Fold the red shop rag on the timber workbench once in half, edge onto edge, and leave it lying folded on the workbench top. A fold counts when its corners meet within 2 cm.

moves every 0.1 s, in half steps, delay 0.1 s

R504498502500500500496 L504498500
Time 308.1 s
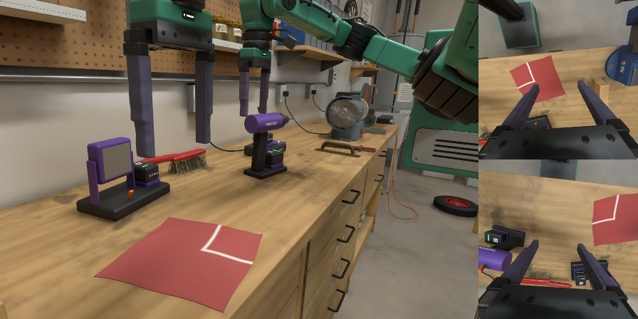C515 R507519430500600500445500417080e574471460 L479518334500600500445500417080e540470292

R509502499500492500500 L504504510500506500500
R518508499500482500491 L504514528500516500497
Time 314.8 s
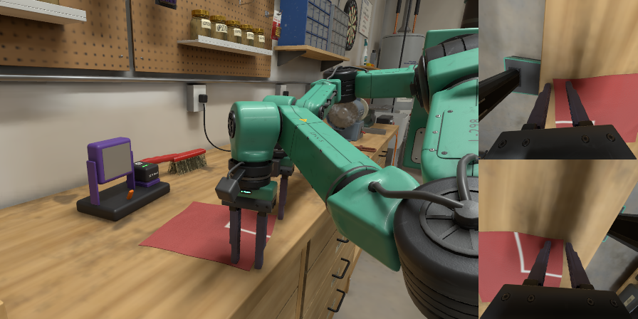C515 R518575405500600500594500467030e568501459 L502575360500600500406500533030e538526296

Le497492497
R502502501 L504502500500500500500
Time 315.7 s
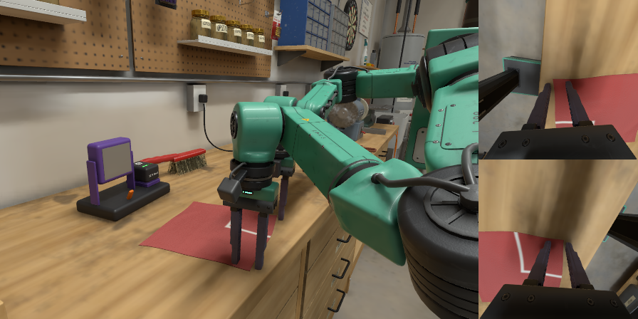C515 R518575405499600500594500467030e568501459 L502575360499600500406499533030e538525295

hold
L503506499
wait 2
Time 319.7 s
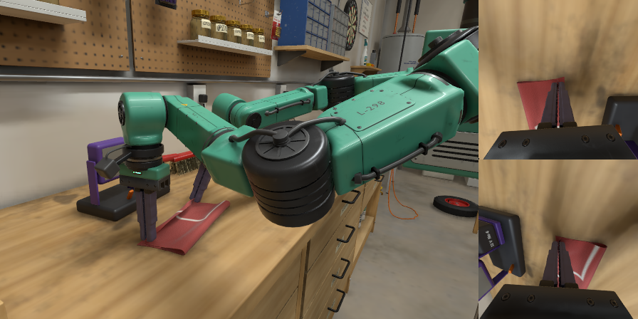C515 R472572420465594495589531467003e563505448 L456573376500600500405500533002e512522327

hold
hold
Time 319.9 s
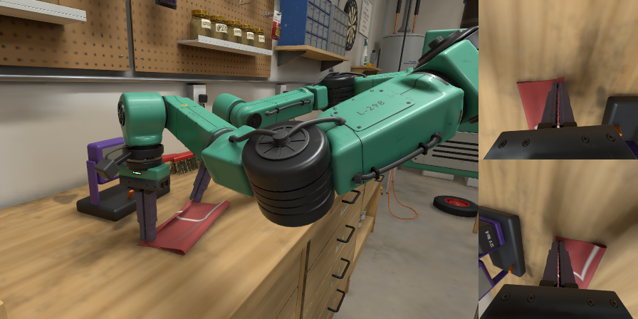C515 R471572420465594495589531467003e563505448 L456573376500600500405500533002e512522327

L504498500
R506496500
hold
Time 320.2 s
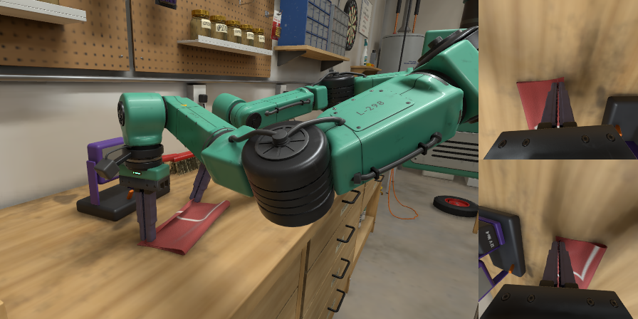C515 R472572420465594495589531467003e563505448 L456573376500600500405500533002e512522327

hold
hold
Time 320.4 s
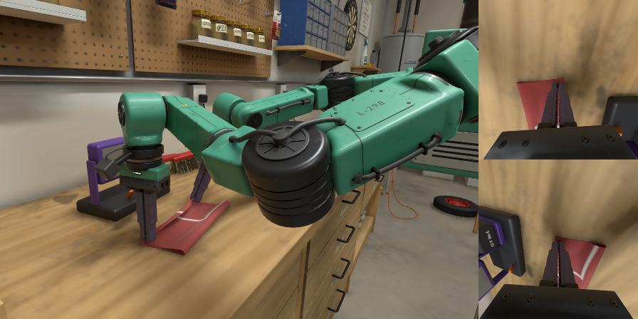C515 R472572420465594495589531466003e563505448 L456573376500600500405500533002e512522327

hold
R504498500500500500528 L502498501500500500527
hold
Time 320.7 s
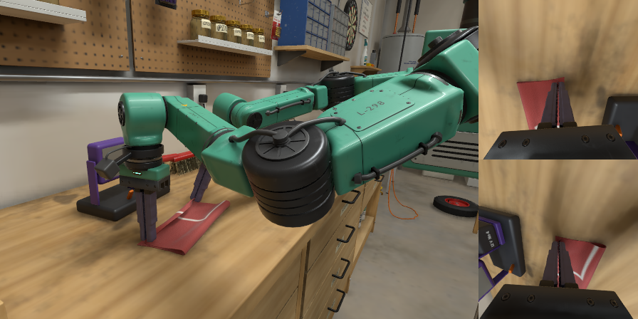C515 R472572420465594495589531466003e563505448 L456573376500600500405500533002e512522327

hold
L504498500
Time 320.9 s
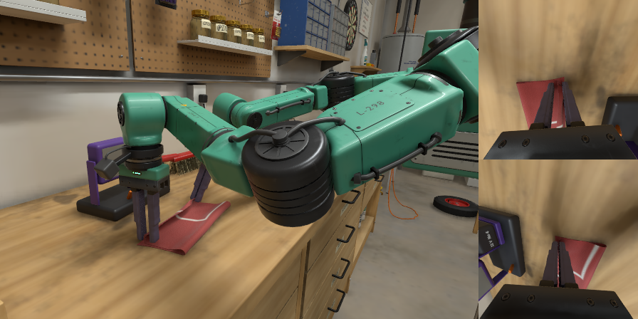C515 R472572420466594495589531466019e563505448 L456573376500600500405500533029e512522327

hold
hold
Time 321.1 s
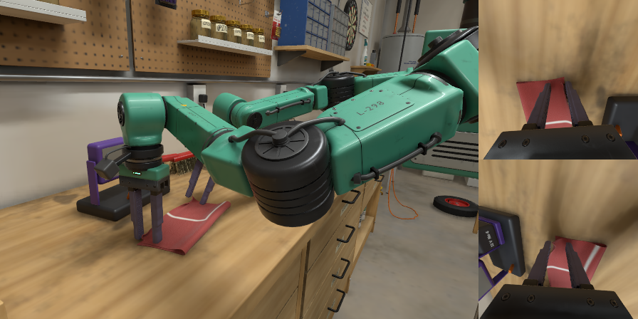C515 R472572420466594495589531466030e563505448 L456573376500600500405500533029e512522327

hold
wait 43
R506488500500500500503 L504486500500500500503
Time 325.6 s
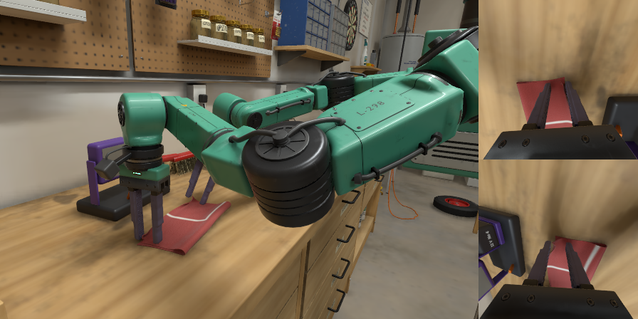C515 R472572420466594495589531466030e563505448 L456573376500600500405500533029e512522327

R512468503501500498503 L504466500
R524446504500500494510 L508446497500500500510
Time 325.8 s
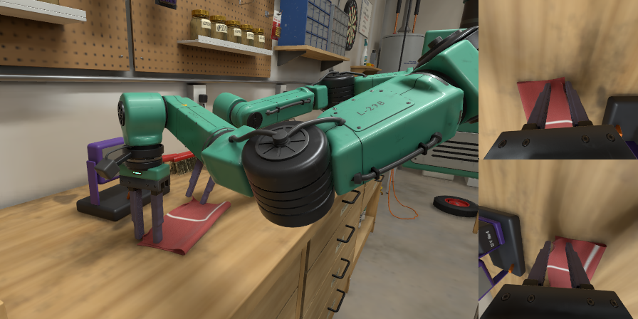C515 R472570420466594495589531466034e563503449 L456572376500600500406500533033e512521326

R539428506501500487500e504456517 L513428495
R555416508503500484515e506448522 L518416493500500500514e488460486
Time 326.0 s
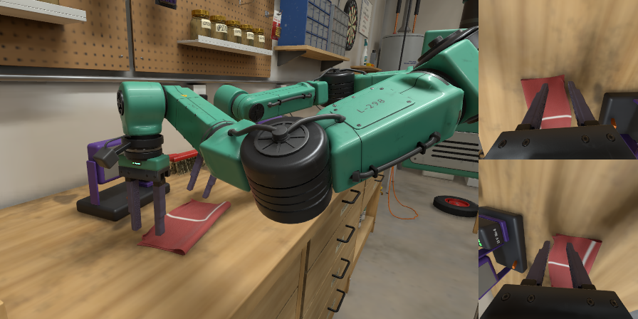C515 R475564421469595496590528466041e564499452 L457565376500600501406500533040e511519325

R572410511503500477500e510448524 L522410490e489448476
R582410511503500473516e511452520 L526410485498500499516e488442477
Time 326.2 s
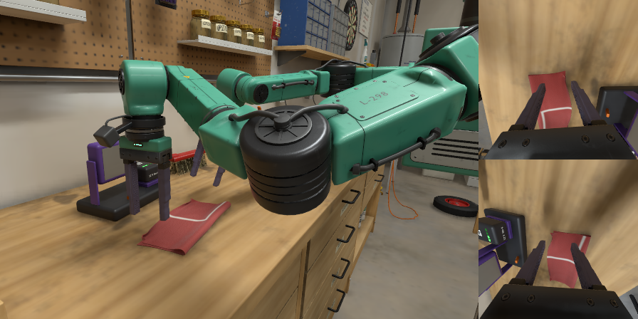C515 R481555422475597497592523467054e565493455 L458556375500600501406500533054e510513322

R588414513503500471500e513454514 L528414486e496444479
R586426512503500471510e511460511 L527426487501500498509e497452481
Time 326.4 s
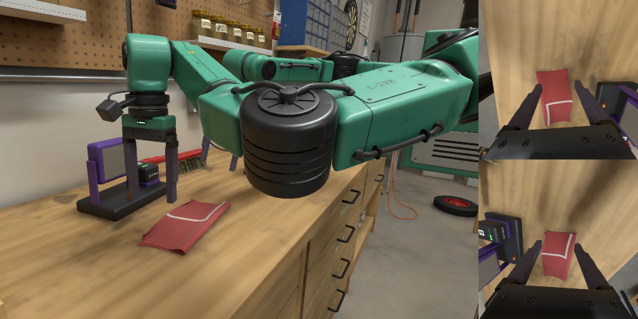C515 R490545423484599498593514467070e567488458 L461546373500600500406500533070e509507319

R573440511504500476500 L522442490e498462488
R551460508503500482500 L516462492e500480494
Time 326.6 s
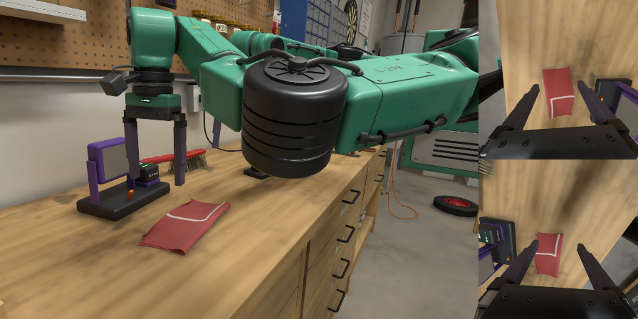C515 R498538424494600499594506467080e569484459 L463539372500600500406500533079e510503317

R524482504 L508482497e497490503
R508496501500500496500
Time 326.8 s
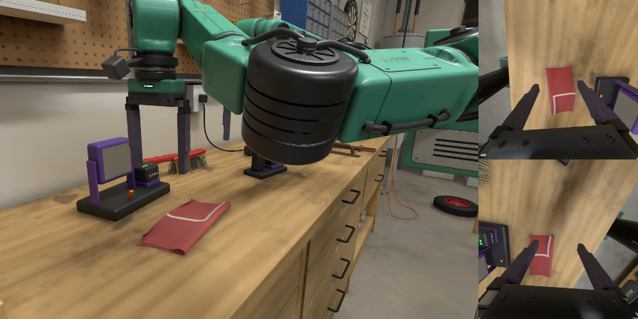C515 R502534425499600500594501467080e569483459 L465536371500600500406500533079e510502317

hold
hold
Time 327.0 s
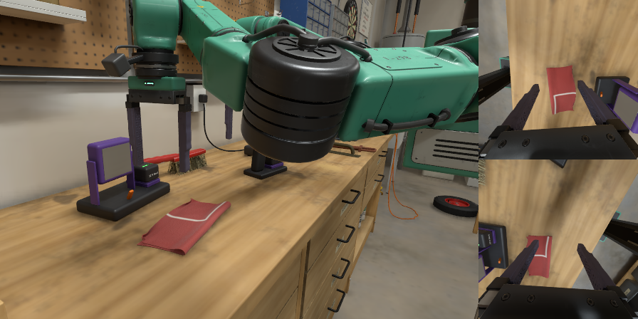C515 R502534425500600500594500467080e569483459 L464536371501600500406500533079e510502317

hold
hold
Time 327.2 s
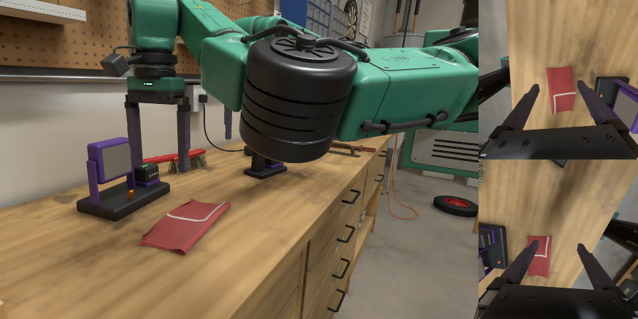C515 R502534425500600500594500467080e569483459 L464536371501600500406500533079e510502317

L506496500
R504500502 L508496501
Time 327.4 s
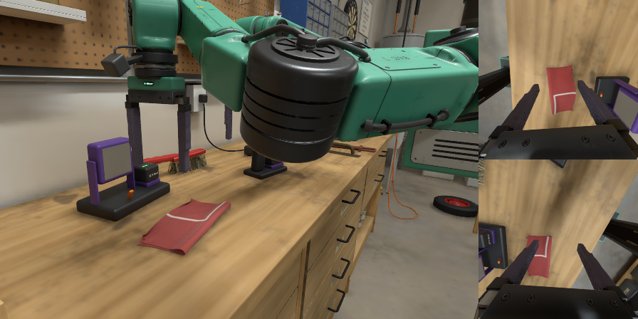C515 R503534425500600500594500467080e569483459 L465536371501600500406500533079e510502317

hold
hold
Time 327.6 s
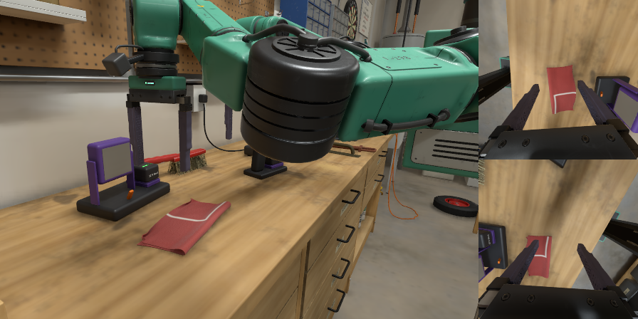C515 R503534425500600500594500467080e569483459 L465536371500600500406500533079e510502317

R504498500
hold
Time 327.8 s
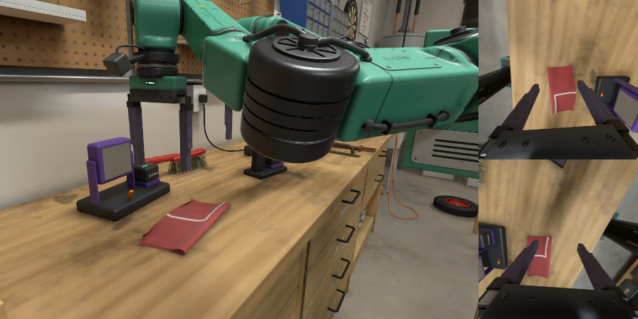C515 R503534425500600500594500467080e569483459 L465536371500600500406500533079e510502317

hold
hold
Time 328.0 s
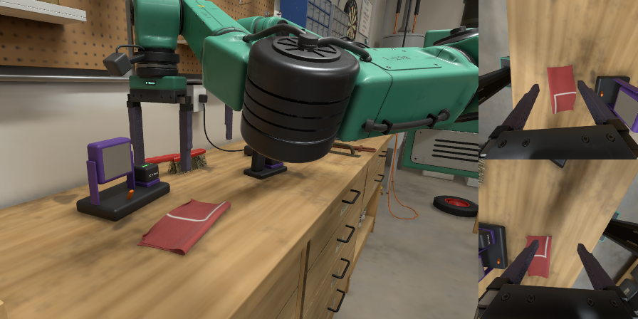C515 R503534425500600500594500467080e569483459 L465536371501600500406500533079e510502317

hold
hold
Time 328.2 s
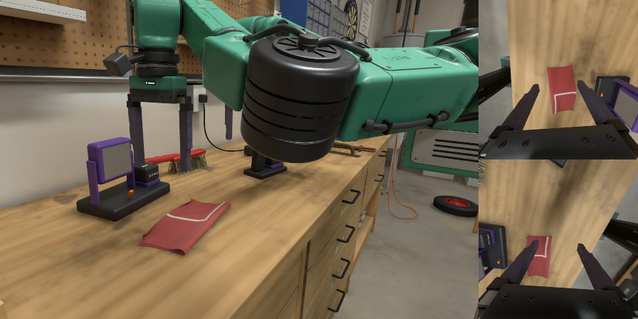C515 R503534425500600500594500467080e569483459 L465536371501600500406500533079e510502317

hold
hold
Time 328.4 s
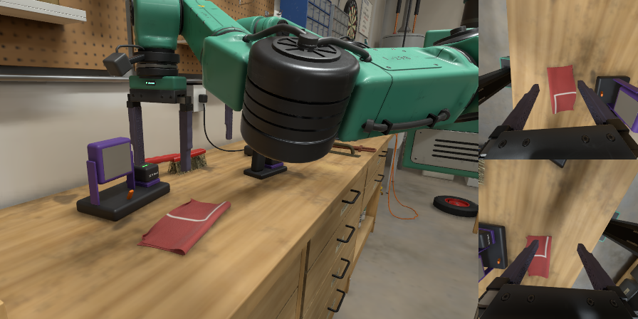C515 R503534425500600500594500467080e569483459 L465536371501600500406500533079e510502317

done
